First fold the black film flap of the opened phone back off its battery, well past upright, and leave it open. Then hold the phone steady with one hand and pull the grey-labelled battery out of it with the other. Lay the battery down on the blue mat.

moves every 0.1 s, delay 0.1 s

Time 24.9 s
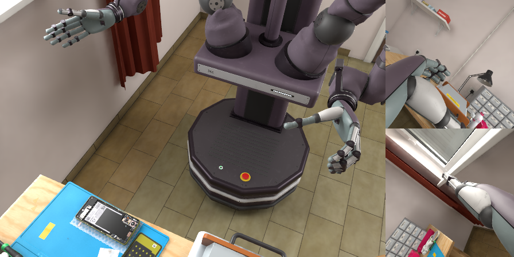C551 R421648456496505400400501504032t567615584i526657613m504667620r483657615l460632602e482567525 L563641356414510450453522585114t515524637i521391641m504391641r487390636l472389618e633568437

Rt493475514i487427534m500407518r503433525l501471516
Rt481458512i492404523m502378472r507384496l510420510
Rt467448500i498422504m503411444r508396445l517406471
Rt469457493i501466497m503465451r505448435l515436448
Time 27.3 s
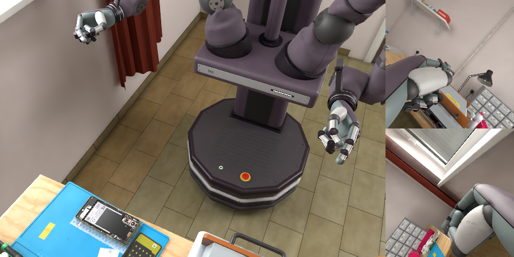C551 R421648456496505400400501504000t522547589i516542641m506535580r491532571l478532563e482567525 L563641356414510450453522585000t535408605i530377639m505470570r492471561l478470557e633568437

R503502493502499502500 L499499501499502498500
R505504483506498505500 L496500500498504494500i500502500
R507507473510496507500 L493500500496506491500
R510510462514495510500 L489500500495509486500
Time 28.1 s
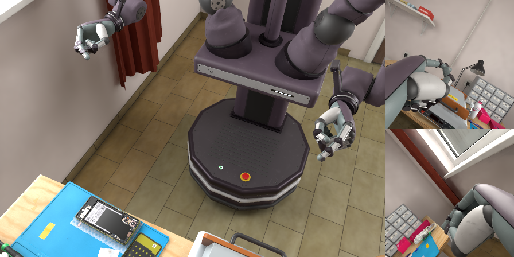C551 R426654438501526403401485495000t522547589i516542641m506535580r491532571l478532563e479568522 L557642357411525461472537589000t534411605i529382640m505468567r492471561l479470556e633567439

R516515443520493516500 L482500501492513480500
R517514443520493515500 L482500501492513480500
R517514443520493515500 L482500501492513480500
R517514443520494515500 L481500502492513480500
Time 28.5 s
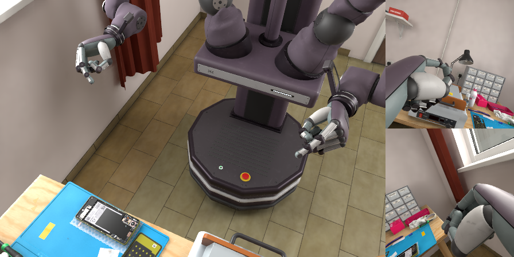C551 R431660420502547412406471482000t522547589i516542641m506535580r491532571l478532563e475570517 L551643357414542471494549587000t534411605i529382640m505468567r492471561l479470556e632566441

R517515443520493515500 L481499502492513480500
R515513451517494513500 L484499502494511483500
R511509465512496510500 L489499501495508487500
R508506478508498507500 L494499501497505491500
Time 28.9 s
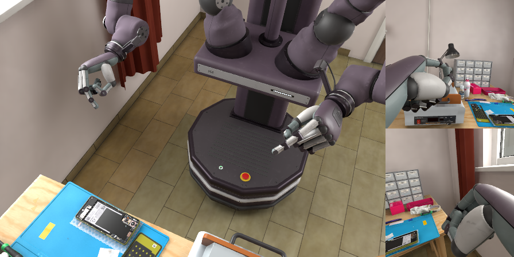C551 R435666403500564423413462468000t522547589i516542641m506535580r491532571l478532563e470573509 L545644358421557478517554582000t534411605i529382640m505468567r492471561l479470556e631566442

R505503486506499505500 L496499501498504494500
R504503488505498504500 L496499501498503495500
R504503488504498503500 L496500501498503496500
R504503488504498503500e500501488 L496500501498503496500
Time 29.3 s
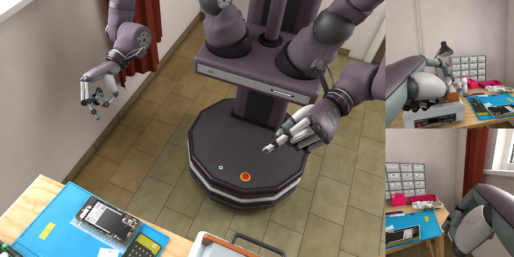C551 R437668398497570428416459463000t522547589i516542641m506535580r491532571l478532563e469574506 L544644358424562480524555580000t534411605i529382640m505468567r492471561l479470556e631566442

R505504487504498503500e506498481 L496500501498503496500
R505503487504499504500e514494475 L496499501499503495500
R505504486505499504500e520492470 L496499501498503495500
R505503486505499504500e525490467 L495499501498503495500
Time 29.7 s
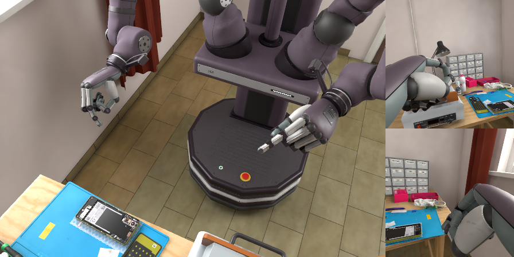C551 R438670394496573431419458460000t522547589i516542641m506535580r491532571l478532563e472573500 L542645358427565482530555578000t534411605i529382640m505468567r492471561l479470556e631566442

R504503486505498504500e528491466 L495499502498503495500
R505501485505498504500e529492466 L495500502498503495500
R505502485506498504500e529494467 L495500502498504494500
R505502485506499505500e528496468 L495499501498504494500
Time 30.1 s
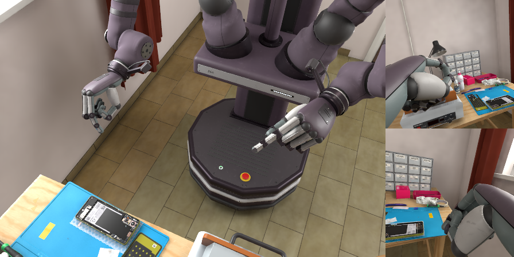C551 R440672389495576436421457456000t522547589i516542641m506535580r491532571l478532563e480570489 L541645358430569483535555576000t534411605i529382640m505468567r492471561l479470556e630565442

R505503485505499505500e528498469 L495499501498504494500
R506505480507498506500e533501462 L493499502497504493500
R509508468511496508500e548505448 L489500502496507489500
R513511455515495512500e560512437 L484500503494510485500
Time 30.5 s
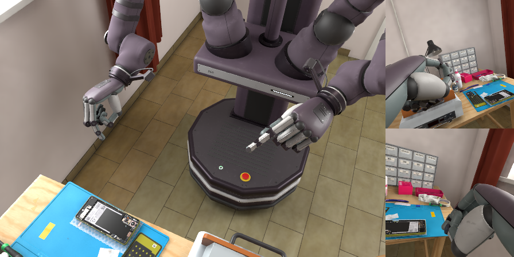C551 R441673384492580441424456451000t522547589i516542641m506535580r491532571l478532563e491570477 L539645359434574484543554573000t534411605i529382640m505468567r492471561l479470556e629565442

R517514446518494514500e567521432 L481501502493512482500
R518515443519494515500e566529435 L480501502492512481500
R516517445518494514500e559535441 L479500503492513480500
R513521449516494513500e547539447 L479502503492512480500
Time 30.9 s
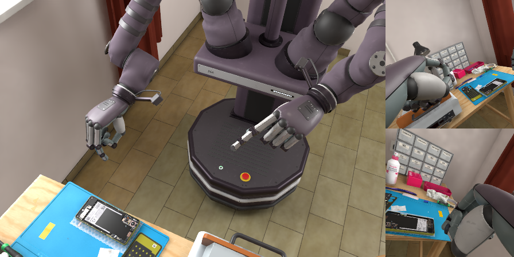C551 R445679368484588456434457438000t522547589i516542641m506535580r491532571l478532563e510577457 L534647359447584486561549562000t534411605i529382640m505468567r492471561l479470556e626565440

R507526457512496510500e534542453 L479504502492512481500
R502530465508497507500e523542459 L480511501492510482500
R498531474504499504500 L480523501494509486500
R496529482 L481536500495506489500
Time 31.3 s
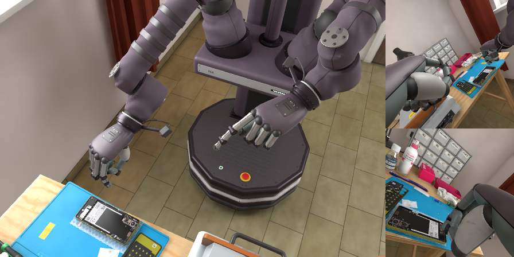C551 R447687354476591467442460429000t522547589i516542641m506535580r491532571l478532563e519590443 L528650360463592485578539549000t534411605i529382640m505468567r492471561l479470556e619564438

R496522489e506526481 L482551499
R497515494e505519487 L484560498
R498507497e504512492 L487561498
L488557498
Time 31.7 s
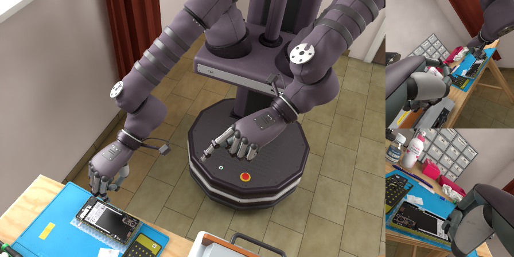C551 R446695350475591468443460429000t522547589i516542641m506535580r491532571l478532563e521597438 L522666359470594484583534545000t534411605i529382640m505468567r492471561l479470556e615571425

L489552498500501500500
L489549498
L491542498
L493532498500500501500e532559457
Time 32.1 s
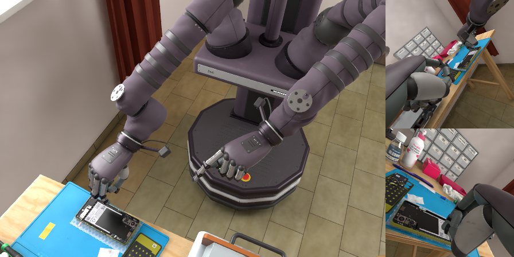C551 R446695350475591468443459429000t522547589i516542641m506535580r491532571l478532563e521597438 L519684358471594484583533544000t534411605i529382640m505468567r492471561l479470556e622587406

L496519498e523543472
Le513526485
Le505511493
Le501504497
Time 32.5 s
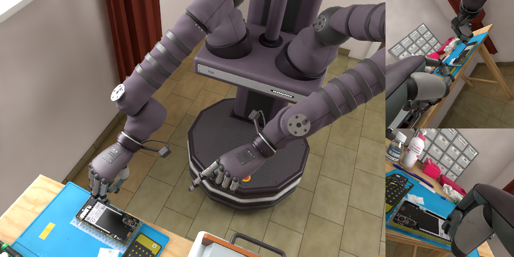C551 R446695350475591468443459429000t522547589i516542641m506535580r491532571l478532563e521597438 L517690357470594484583534544000t534411605i529382640m505468567r492471561l479470556e628598400

Le499501499
Le499501499
Le499501500
Le499500500
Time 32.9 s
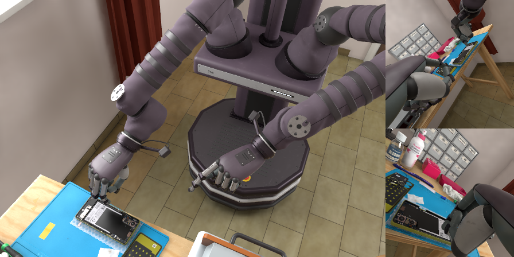C551 R446695350475591468443459429000t522547589i516542641m506535580r491532571l478532563e521597438 L517690357470594484583534544000t534411605i529382640m505468567r492471561l479470556e628598399

R500498501 Le499500499
R500497502 Le499500499
Le499500499
Le499501500
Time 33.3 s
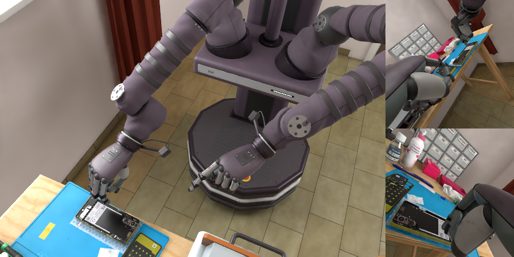C551 R446694350475591468443459429000t522547589i516542641m506535580r491532571l478532563e521597438 L517690357470594484583534544000t534411605i529382640m505468567r492471561l479470556e628598399

Le498500500
Le498500500
Le498500499
Le499500499
Le499501499
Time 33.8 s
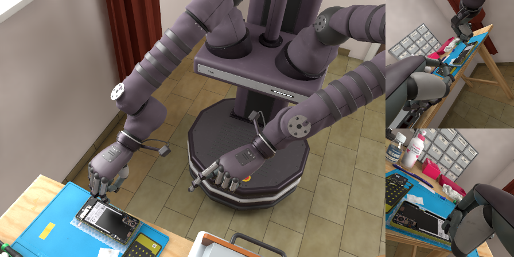C551 R446694350475591468443459429000t522547589i516542641m506535580r491532571l478532563e521597438 L517690357470594484583534544000t534411605i529382640m505468567r492471561l479470556e628598399

hold
R499500500
R498500500
R497501499e500506496
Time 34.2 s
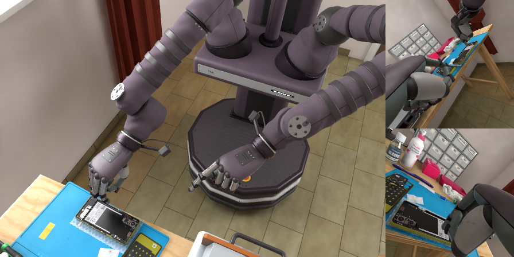C551 R446694350475591468443459429000t522547589i516542641m506535580r491532571l478532563e521597438 L517691357470594484583534544000t534411605i529382640m505468567r492471561l479470556e628598399

R496502498e501508495
R496503497e501509494
R495503497e499508495
R495503497e498508495
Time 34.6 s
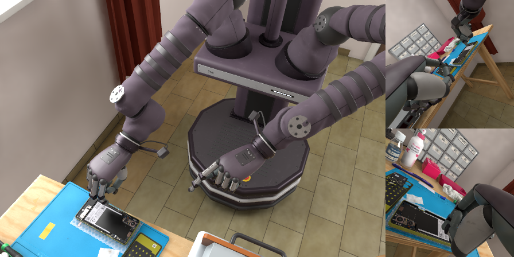C551 R444695349475591468443459429000t522547589i516542641m506535580r491532571l478532563e521599437 L517690357470594484583534544000t534411605i529382640m505468567r492471561l479470556e629598399

R494503497e498509495
R494503497500501500500
R494502497
R495503497
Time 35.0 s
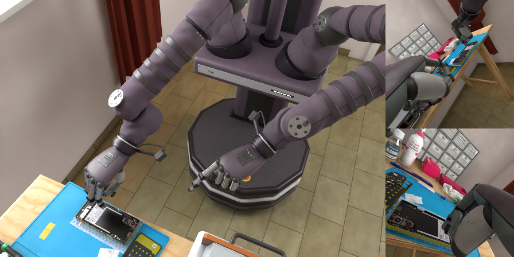C551 R443697348475591468442460429000t522547589i516542641m506535580r491532571l478532563e521601435 L517690357470594484583534544000t534411605i529382640m505468567r492471561l479470556e628598399

R495503497e499509495
R496503497e499509495
R496503498
R497503499
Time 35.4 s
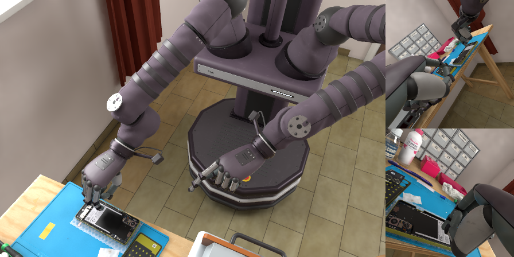C551 R441698347475591468442460429000t522547589i516542641m506535580r491532571l478532563e520604434 L517690357470594484583534544000t534411605i529382640m505468567r492471561l479470556e628598399

R498503499
R499503500
R500504501
R500504502
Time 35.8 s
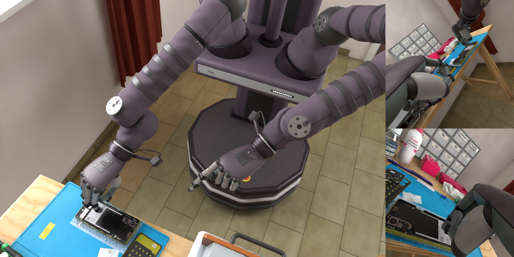C551 R440699346475591468442460429000t522547589i516542641m506535580r491532571l478532563e520605433 L517690357470594484583534544000t534411605i529382640m505468567r492471561l479470556e628598400

R500504502
R500503501
R500503501
R500504501
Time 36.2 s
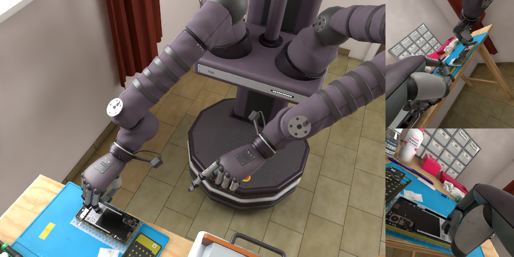C551 R441701346475591468442460429000t522547589i516542641m506535580r491532571l478532563e521606433 L517690357470594484583534544000t534411605i529382640m505468567r492471561l479470556e628598400

R500504501
R500503501
R500502501
R500499501
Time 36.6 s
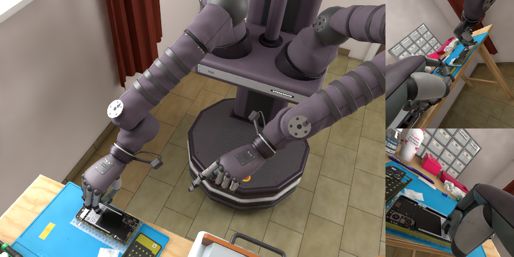C551 R440702346475591468442459429000t522547589i516542641m506535580r491532571l478532563e521607432 L517690357470594484583534544000t534411605i529382640m505468567r492471561l479470556e628598399

hold
hold
hold
hold
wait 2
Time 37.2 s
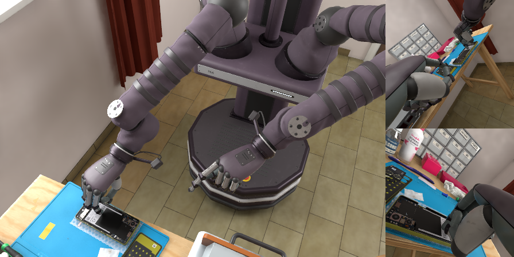C551 R440701346475591468442459429000t522547589i516542641m506535580r491532571l478532563e521607432 L517690357470594484583534544000t534411605i529382640m505468567r492471561l479470556e628598399

hold
R501499500
R502499500i500501499
R503499499500500501500
R504498499i500501500
R504497499i500499500
R504495499i500499500
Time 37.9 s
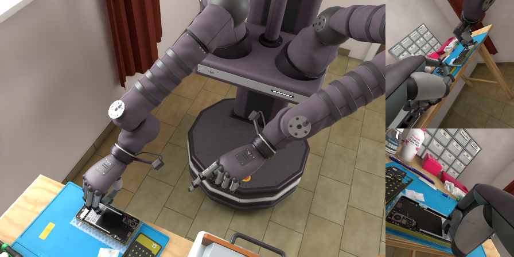C551 R441701346474591469442459429000t522547589i516543640m506535580r491532571l478532563e522607432 L517690357470594484583534544000t534411605i529382640m505468567r492471561l479470556e628598400

R504494499i500500501
R504493499i500501501
R504493499
R504493499
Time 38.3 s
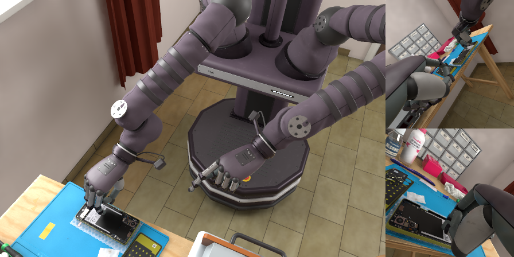C551 R443700345474591468442459429000t522547589i516543641m506535580r491532571l478532563e523606433 L517690357470594484583534544000t534411605i529382640m505468567r492471561l479470556e628598400

R505494498
R505494498
R506493498
R506493498
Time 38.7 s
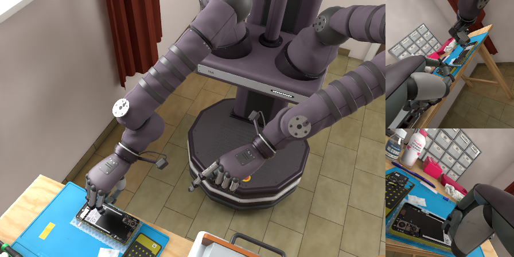C551 R444698344474591469442459429000t522547589i516543641m506535580r491532571l478532563e523605434 L517690357470594484583534544000t534411605i529382640m505468567r492471561l479470556e628598400

R506493498
R506493497
R506493497
R507493497
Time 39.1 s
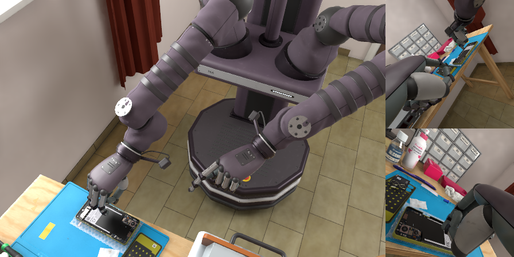C551 R446696343474591469442459429000t522547589i516543641m506535580r491532571l478532563e524603434 L517690357470594484583534544000t534411605i529382640m505468567r492471561l479470556e628598400

R506493498
R506492498
R505492498
R506491498
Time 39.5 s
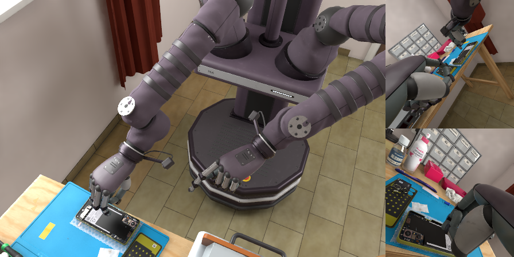C551 R448694342474591469442459429000t522547589i516543641m506535580r491532571l478532563e524601435 L517690357470594484583534544000t534411605i529382640m505468567r492471561l479470556e628598400

R507491497
R508491497
R510491495
R512492495
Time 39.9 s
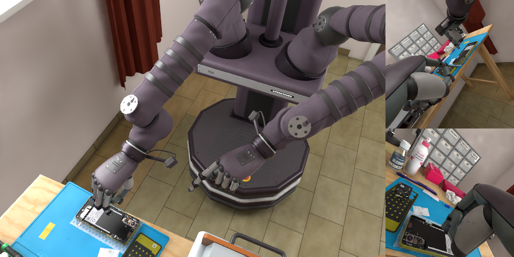C551 R450691341474591468442459429000t522547589i516543641m506535580r491532571l478532563e524600437 L517690357470594484583534544000t534411605i529382640m505468567r492471561l479470556e628598400

R514493494
R515494494
R516495493
R516497493
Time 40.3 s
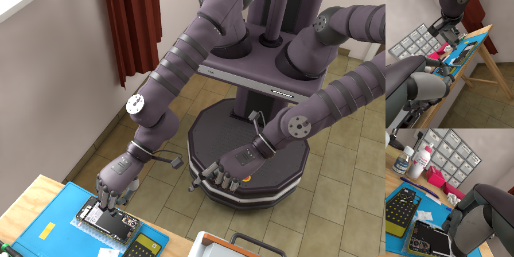C551 R455689338474591469442459429000t522547589i516543641m506535580r491532571l478532563e526599437 L517690357470594484583534544000t534411605i529382640m505468567r492471561l479470556e628598399

R516499492
R516501493
R516502493
R516504493
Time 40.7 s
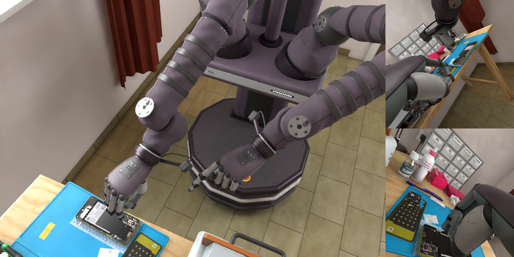C551 R460689336474591469442459429000t522547589i516543641m506535580r491532571l478532563e528599437 L517690357470594484583534544000t534411605i529382640m505468567r492471561l479470556e628598399

R515506493
R514508494
R511508495
R508507497
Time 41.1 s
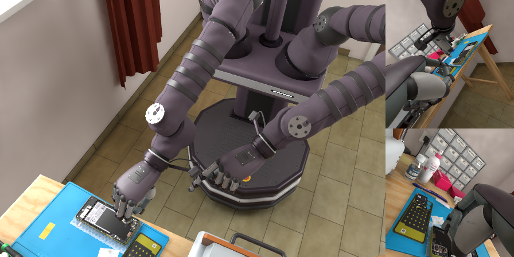C551 R465692333474591469442459429000t522547589i516543641m506535580r491532571l478532563e531602436 L517690357470594484583534544000t534411605i529382640m505468567r492471561l479470556e628598399

hold
R502502500
hold
hold
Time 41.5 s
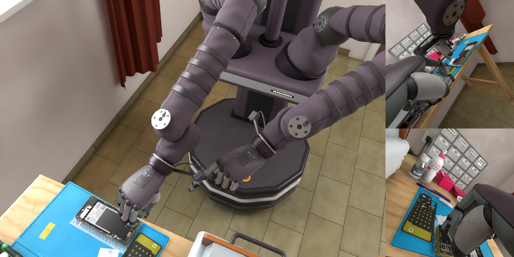C551 R466693332474591469442459429000t522547589i516543641m506535580r491532571l478532563e532603435 L517690357470594484583534544000t534411605i529382640m505468567r492471561l479470556e628598400

hold
R498498502
R496498503
R491497505500500499500
R487496507501500498500
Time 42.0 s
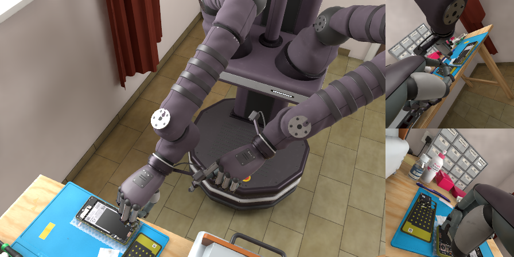C551 R466693333474591469442459429000t522547589i516543641m506535580r491532571l478532563e531603435 L517690357470594484583534544000t534411605i529382640m505468567r492471561l479470556e628598400

R482497508503499496500
R479498508506497494500
R477498506508495491500
R477497503509494489500
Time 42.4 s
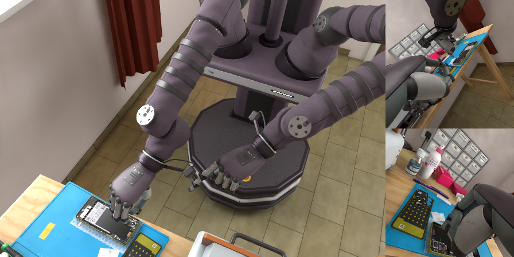C551 R460693335480594473442466426000t522547589i516543641m506535580r491532571l478532563e515597438 L517690357470594484583534544000t534411605i529382640m505468567r492471561l479470556e628598400

R477495501510493488500
R478493500510492487500
R477493500511491486500
R476494500512491484500
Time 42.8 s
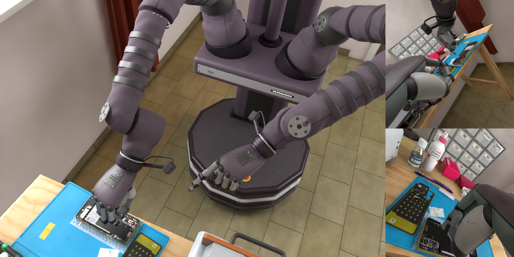C551 R454693336494598484444483419000t522547589i516543641m506535580r491532571l478532563e483599446 L517690357470594484583534544000t534411605i529382640m505468567r492471561l479470556e629598400

R476496500512491484500e435550513
R478498500511492485500e452553505
R481498501509493487500e467549500
R486499502506495490500e480539497
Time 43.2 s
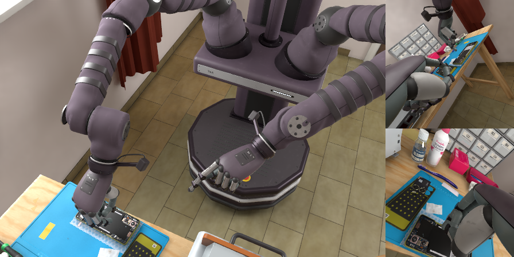C551 R448692336510599497451503413000t522547589i516543641m506535580r491532571l478532563e466614449 L517690357470594484583534544000t534411605i529382640m505468567r492471561l479470556e629598399

R492499502504496493500
R496500501
hold
hold
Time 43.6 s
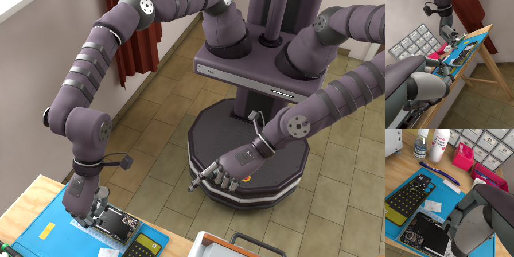C551 R446692336516599501454509412000t522547589i516543641m506535580r491532571l478532563e463620449 L517690358470594484583534544000t534411605i529382640m505468567r492471561l479470556e628598399

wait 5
R502499501
hold
hold
hold
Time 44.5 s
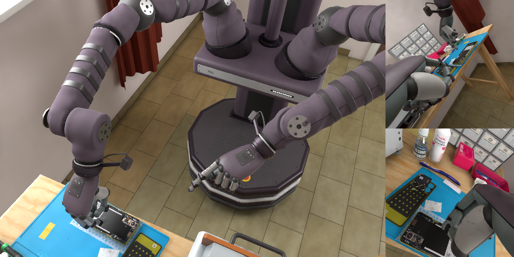C551 R446693336516599501454509411000t522547589i516543641m506535580r491532571l478532563e463620448 L517690357470594484583534544000t534411605i529382640m505468567r492471561l479470556e628598400

R499500502499501502500
R499501504497502504500
R498503507494504507500e496484511
R498504511491506510500e498475514
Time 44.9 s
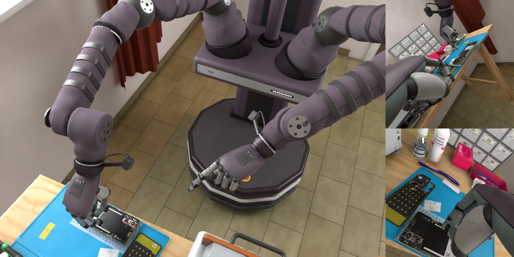C551 R445693337513599499452505412000t522547589i516543641m506535580r491532571l478532563e463618450 L517690357470594484583534544000t534411605i529382640m505468567r492471561l479470556e628598400

R496506514488508513500e508465512
R496508516487509516500e524457504
R497508516487508515500e537458495
R497507514489507513500e548464486
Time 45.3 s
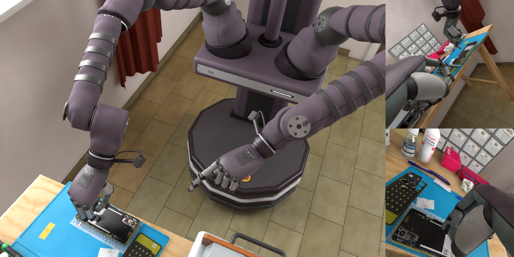C551 R443696340496599485445485418000t522547589i516543641m506535580r491532571l478532563e468605453 L517690358470594484583534544000t534411605i529382640m505468567r492471561l479470556e628598400

R497507513490506511500e560472477
R497507511491506509500e571482470
R498506510493505508500e577492466
R497502509494505507500e571500470
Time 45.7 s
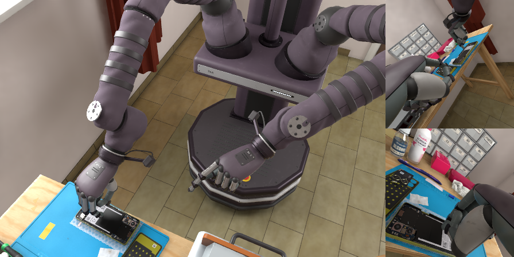C551 R441699343485596475443471423000t522547589i516543641m506535580r491532571l478532563e488597445 L517691358470594484583534544000t534411605i529382640m505468567r492471561l479470556e628598399

R497499509495505507500e553503479
R497498506495504507500e531504488
R498500504495504507500e511503495
R499501502495503506500e501503498
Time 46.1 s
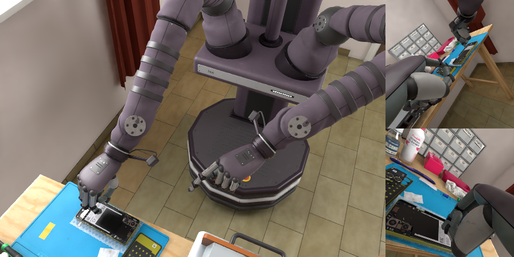C551 R440699345478593471442463427000t522547589i516543641m506535580r491532571l478532563e501598440 L517690357470594484583534544000t534411605i529382640m505468567r492471561l479470556e628598399

hold
hold
R501499501
hold
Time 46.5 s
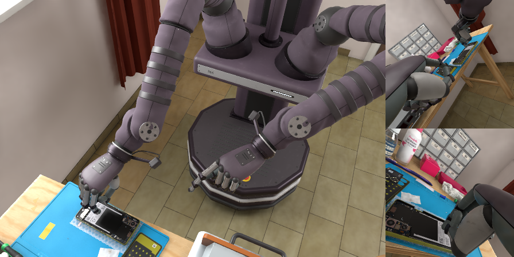C551 R440699345474591469442459430000t522547589i516543641m506535580r491532571l478532563e500598440 L517690357470594484583534544000t534411605i529382640m505468567r492471561l479470556e628598400

hold
hold
R500499501
hold
R499499502
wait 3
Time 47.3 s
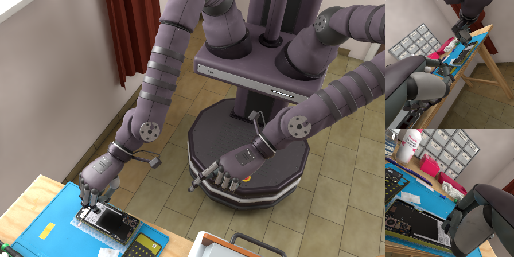C551 R440699346474591469442459430000t522547589i516543641m506535580r491532571l478532563e500598440 L517690357470594484583534544000t534411605i529382640m505468567r492471561l479470556e628598400

hold
R500500501
R500501501
R499502501
R499503502
R499504502
R500504502
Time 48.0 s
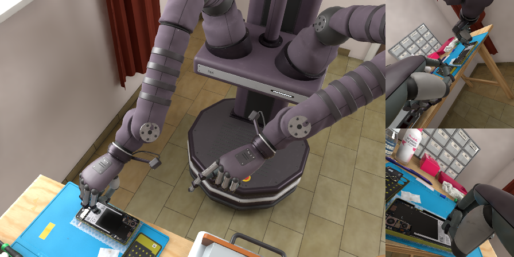C551 R439700346474591469442459430000t522547589i516543641m506535580r491532571l478532563e500598440 L517690357470594484583534544000t534411605i529382640m505468567r492471561l479470556e628598400

R500504501
R500504501
R500504501
R500504501
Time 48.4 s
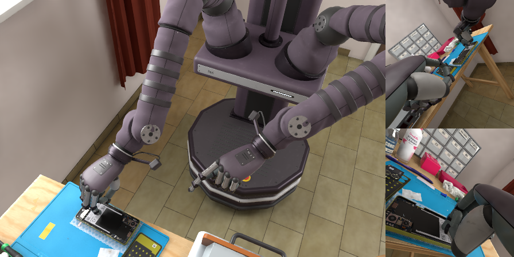C551 R439702346474591469442459430000t522547589i516543641m506535580r491532571l478532563e499599440 L517690357470594484583534544000t534411605i529382640m505468567r492471561l479470556e628598400

R500499501
hold
hold
hold
